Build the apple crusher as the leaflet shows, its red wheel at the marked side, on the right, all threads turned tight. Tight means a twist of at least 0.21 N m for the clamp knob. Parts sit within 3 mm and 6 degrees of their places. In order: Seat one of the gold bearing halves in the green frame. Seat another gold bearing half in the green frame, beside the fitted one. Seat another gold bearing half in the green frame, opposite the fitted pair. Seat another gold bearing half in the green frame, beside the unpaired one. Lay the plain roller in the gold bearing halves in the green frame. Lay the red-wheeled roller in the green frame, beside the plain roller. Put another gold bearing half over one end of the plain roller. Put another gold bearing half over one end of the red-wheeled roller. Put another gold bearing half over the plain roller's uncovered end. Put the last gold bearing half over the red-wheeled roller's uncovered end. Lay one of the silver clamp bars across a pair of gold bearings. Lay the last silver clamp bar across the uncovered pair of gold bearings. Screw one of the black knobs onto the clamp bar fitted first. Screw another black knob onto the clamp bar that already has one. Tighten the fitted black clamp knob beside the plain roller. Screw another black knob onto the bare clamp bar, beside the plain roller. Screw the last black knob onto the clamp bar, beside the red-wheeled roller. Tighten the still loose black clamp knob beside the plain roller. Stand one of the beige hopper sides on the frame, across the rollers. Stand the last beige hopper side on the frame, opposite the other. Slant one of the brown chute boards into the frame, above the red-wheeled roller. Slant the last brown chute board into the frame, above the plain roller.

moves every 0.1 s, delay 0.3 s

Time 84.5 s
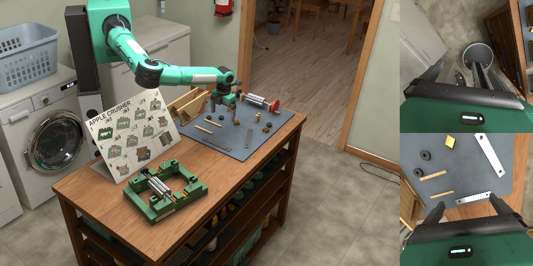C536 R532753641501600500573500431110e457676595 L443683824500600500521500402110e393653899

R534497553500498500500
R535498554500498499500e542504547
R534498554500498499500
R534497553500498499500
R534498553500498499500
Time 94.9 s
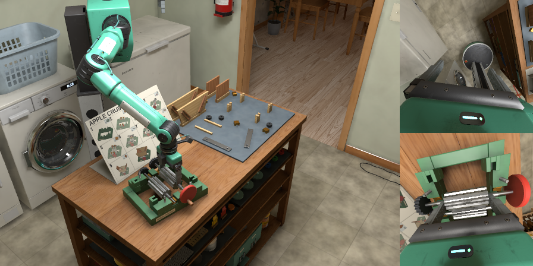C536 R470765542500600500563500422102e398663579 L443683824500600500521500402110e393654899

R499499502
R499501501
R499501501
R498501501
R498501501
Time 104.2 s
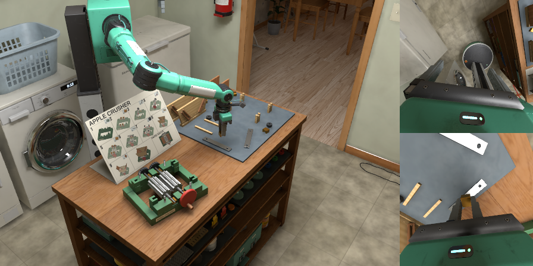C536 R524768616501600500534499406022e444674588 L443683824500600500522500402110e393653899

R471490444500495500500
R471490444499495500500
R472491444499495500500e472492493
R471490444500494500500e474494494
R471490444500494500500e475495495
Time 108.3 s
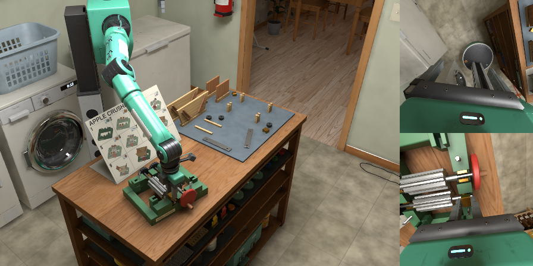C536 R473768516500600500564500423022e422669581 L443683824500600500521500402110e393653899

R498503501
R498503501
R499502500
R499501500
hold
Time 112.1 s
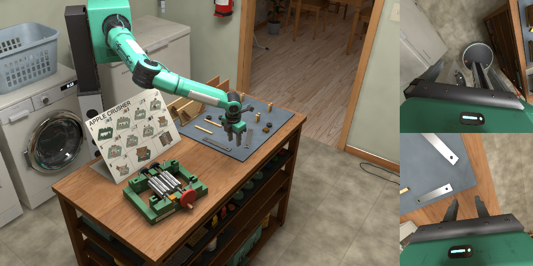C536 R544763600511599508564499423041e453675593 L443683824500600500521500402110e393653899

R540502550501500497500
R539502550501500498500
R538502549501500498500e538508540
R536502546501500498500e536508542
R533502541501500498500e531509542
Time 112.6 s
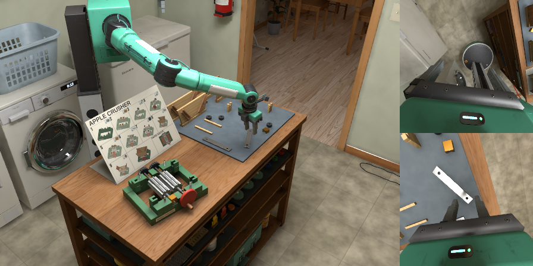C536 R566765626514599510563499423041e473680608 L443683824500600500521500402110e393653899

R525507532501500498500
R517512522
R509516512
R503516505
R499510501500500499500
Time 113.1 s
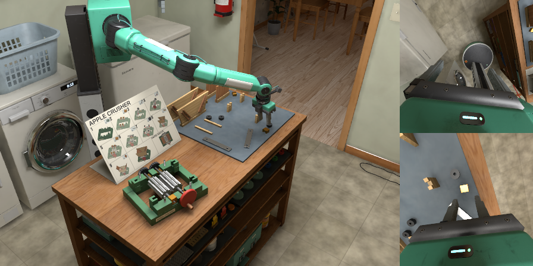C536 R583768647516598512563499423041e487685627 L443683824500600500521500402110e393653899

R499502500
hold
hold
hold
hold
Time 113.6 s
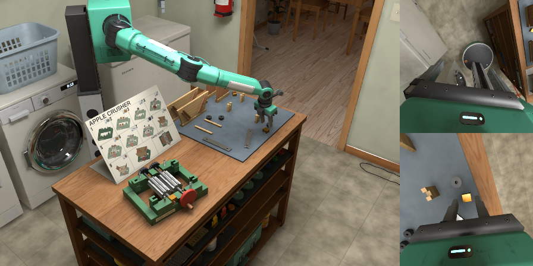C536 R585774649517598512563499423041e488688630 L443683824500600500521500402110e393653899

hold
R498499499
hold
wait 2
R498507500
R498516500501499500500
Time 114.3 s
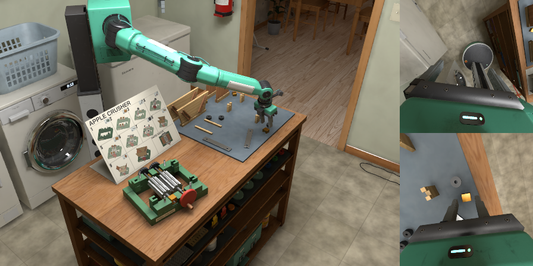C536 R585774649517598512563499423041e488688630 L443683824500600500521500402110e393653899

R498520501
R499516500
R498509500500499500500
hold
R498498500
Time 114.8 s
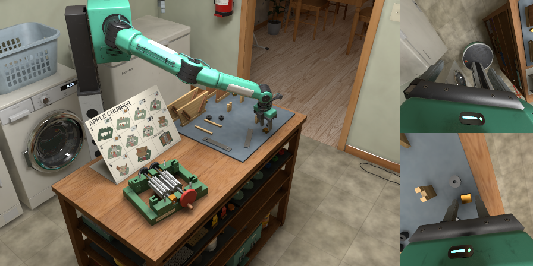C536 R585780649517598513564499423041e489693633 L443683824500600500521500402110e393653899

R498499500500500500471
hold
hold
hold
hold
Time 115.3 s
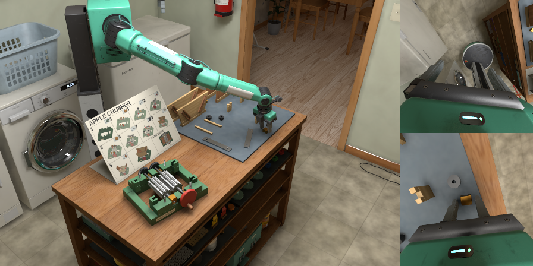C536 R584782649516598514565500424028e489693634 L443683824500600500521500402110e393653899

hold
R497489500
R495480498500501500500
R487476492500504500500
R477480486500507501500
R466484476500512502500
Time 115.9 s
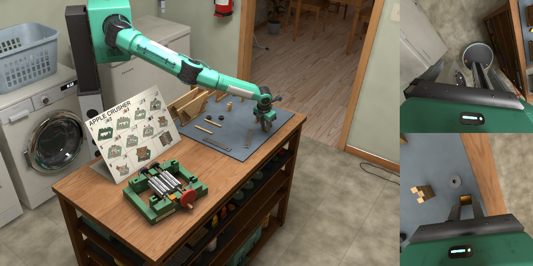C536 R584779648517598513564499423026e488691631 L443684824500600500521500402110e393653899

R456488470500515503500
R449490465500517503500
R447489465500518502500
R446489464500519502500
R445489463500519502500
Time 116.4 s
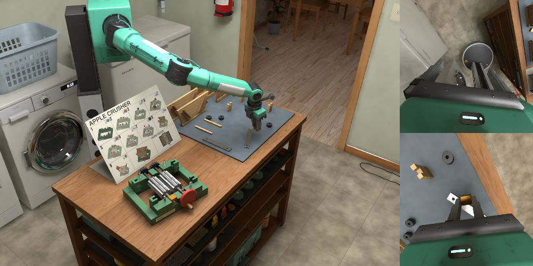C536 R566771636516598509546500411026e473681609 L443683824500600500521500402110e393653899

R446490463500519502500
R447490464500519502500
R446490463499519502500
R446489463499519501500
R446489463499519501500
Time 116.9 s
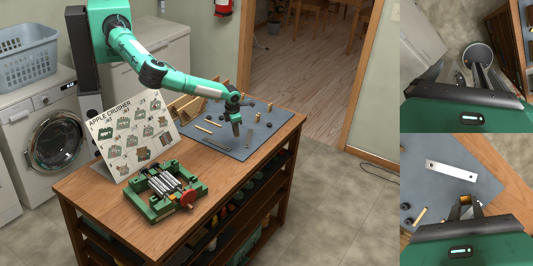C536 R538767617516599503514501401026e448674590 L443683824500600500521500402110e393653899

R447489464500519500500
R447490464500519500500e447490488 Le501500500
R447490464499519500500
R447490465499518500500
R445490464499519500500
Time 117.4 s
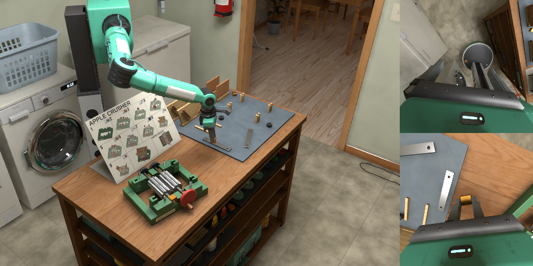C536 R510762598515599497479500402026e420667580 L443683824500600500521500402110e393653899

R447489464499519499500e446489501
R447489464499518499500e448490504
R447490464499518499500e449490507
R448490465499518498500e451490510
R451490467499518498500e457491511
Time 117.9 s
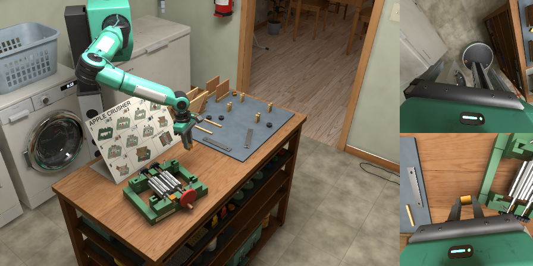C536 R482757578514598490448499415026e391662580 L443683824500600500521500402110e394653899

R456492470500516499500e463492511
R466500477500512499500e476496508
R475509483499508499500e486500505
R486517491499504499500e497501501
R493522496500502500500e504505498
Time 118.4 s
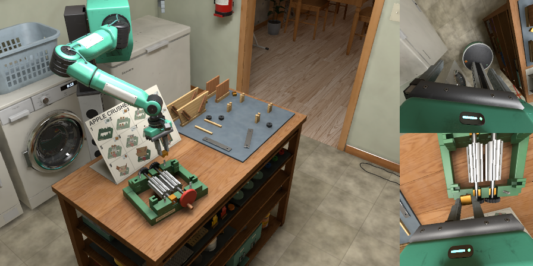C536 R459754562514598485425501434026e370658585 L443683824500600500521500402110e394653899

R498521500500501500500
R499517500
R498509501
R498502501
hold
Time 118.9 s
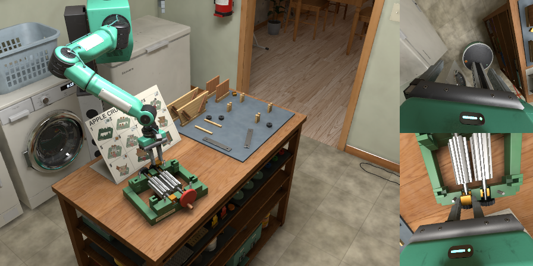C536 R455764560514598484422501437026e371660585 L443683824500600500521500402110e394653899

hold
hold
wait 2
R500499501
hold
hold
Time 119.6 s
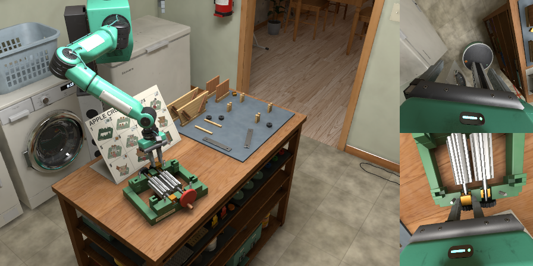C536 R455765560514598484422501437026e372660585 L443683824500600500521500402110e394653899

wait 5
R498499500499500500500
R497500499498500500500
R498502500
R499503500
R499504501
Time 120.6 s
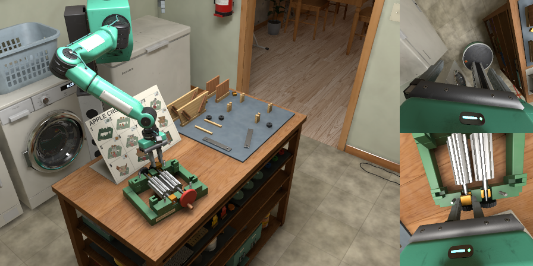C536 R455766560514598483422500437026e372660585 L443683824500600500521500402110e394653899

R498504500
R498504500
R499503500
R499503500
R499503501
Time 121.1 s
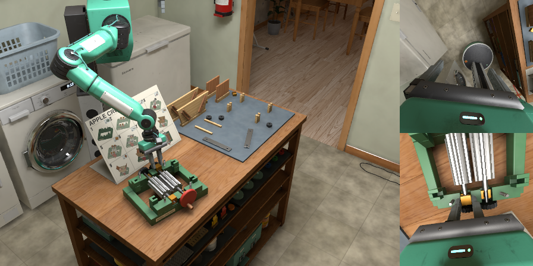C536 R455768560514598483422499437026e373660584 L443683824500600500521500402110e394653899

R499503501
hold
R499500500
hold
hold
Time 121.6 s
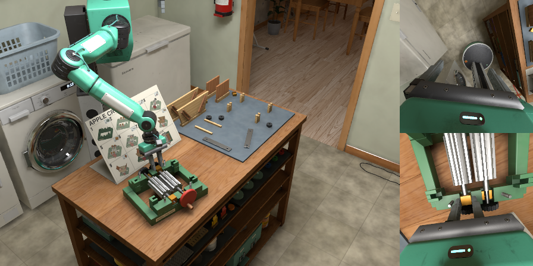C536 R455770559514598482422499437026e374661584 L443683824500600500521500402110e394653899

R499500501500500500510
R499500501500500500506
hold
R499500500
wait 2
R499489500e494500502
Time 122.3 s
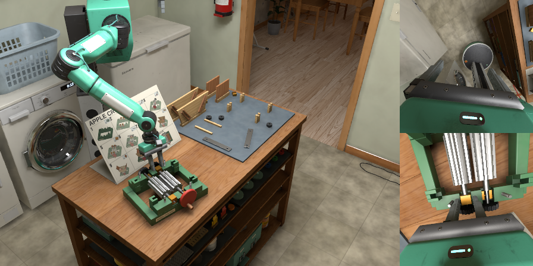C536 R455770560513598483422499437032e375661584 L443683824500600500521500402110e394653899

R499478501e488496504
R500470504500500500500e487493505
R503468510500499501500e493491503
R510476521500496502500e501495500
R516485532500495502500
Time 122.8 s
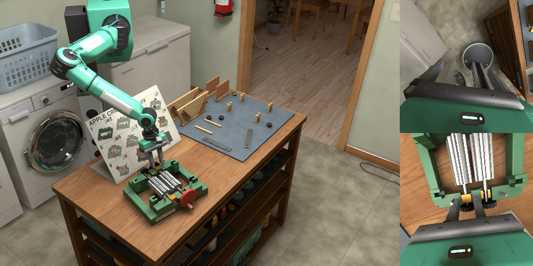C536 R455763560513598483422499437032e371659585 L443683824500600500521500402110e394653899

R522494544500493503500
R526496553500492504500
R528498558501491505500e535506490
R528498558501491505500e540511491
R529497558501491504500e544512492
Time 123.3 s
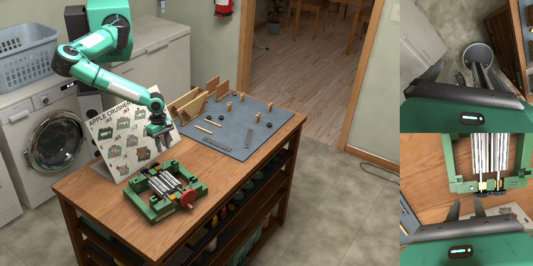C536 R465756578510598484429496429032e378657583 L443683824500600500522500402110e394653899

R528498558501491504509e549511494
R528497558501491504500e554513497
R528498559501491505500
R529497558501491504500
R529497559501490504500
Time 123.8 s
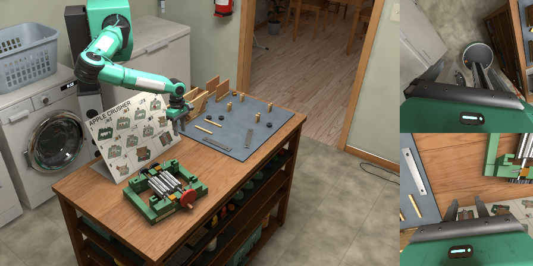C536 R481755609505599486442491419041e402663579 L443683824500600500521500402110e394653899

R528497558502491504500
R528498558502491504500
R529498558502491504500
R529497558501491504500e564509527
R529497558501491504500
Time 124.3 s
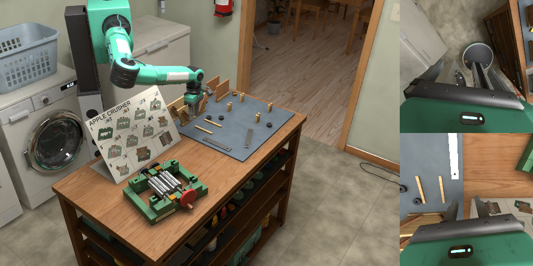C536 R497754639499599489457489410041e434670584 L443683824500600500521500402110e394653899

R530497559502490503500
R528498558502491503500
R529497559502491503500
R528497558502491504500e549507547
R529497558503491504500e544504548
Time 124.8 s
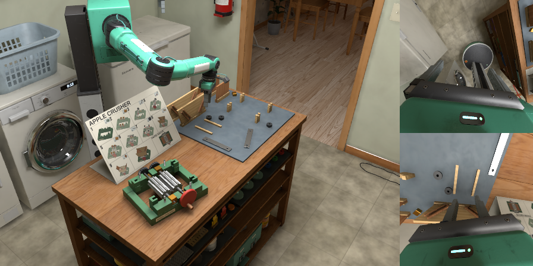C536 R513753670494599491474489404041e465676601 L443683824500600500521500402110e393653899

R529497558503491503500e541504552
R529497557503491503500
R529498557503491503500
R529498557503491503500
R529498558503491503500
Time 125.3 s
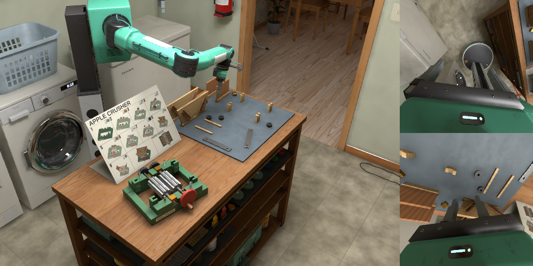C536 R529752700487599493491492401041e488678627 L443683824500600500521500402110e393653899

R529497557503491502500
R527499554503491502500
R525502550503492502500
R520510539502494501500
R514520527502496500500
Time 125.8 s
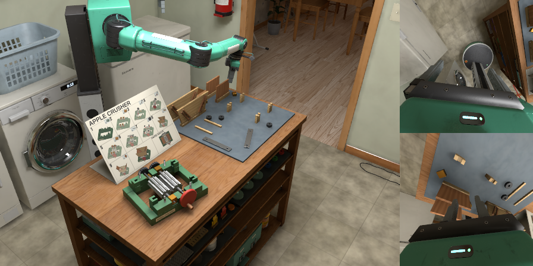C536 R545751731482598496507497400041e500682658 L443684824500600500521500402110e393653899

R508529513501498500500
R504533504501499500500
R501534499
R500532499
R499527498
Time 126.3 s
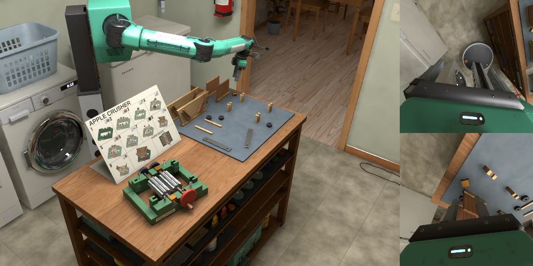C536 R552762744479598497514500401041e501688678 L443684824500600500521500402110e393653899

R498521498
R499511498
hold
hold
hold
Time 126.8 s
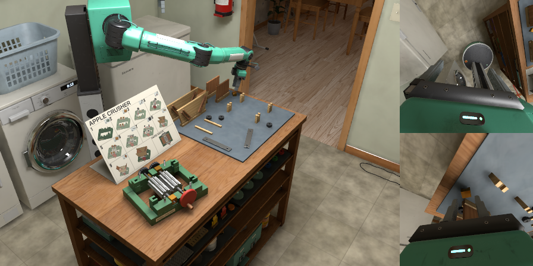C536 R552775744480598497515500401041e499695682 L443684824500600500521500402110e393653899

R499499499
hold
R498499498
hold
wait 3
R500506499501500496500
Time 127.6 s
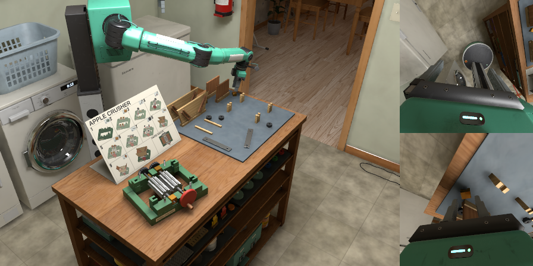C536 R552775744480598497514500401041e499695681 L443684824500600500521500402110e393653899

R502512499501500493500
R501515499501500495500
R500512499
R499508499
hold
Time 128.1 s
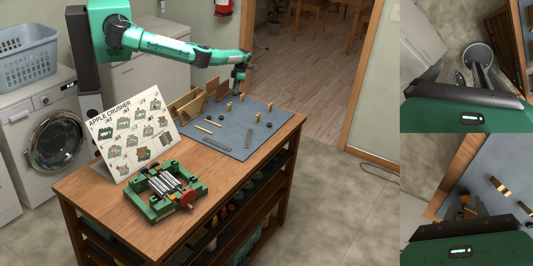C536 R553779744486599498515500401041e499696680 L443683824500600500521500402110e393653899

hold
R499498499500500500471
hold
R499499499
hold
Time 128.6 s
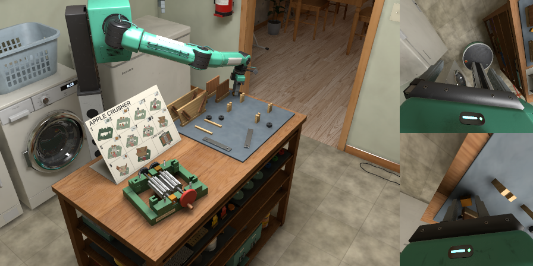C536 R553782744486599498515500401029e499698681 L443684824500600500521500402110e393653899

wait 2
R499489499
R499477498
R499464496
R497460492500501500500
R493465482500503500500
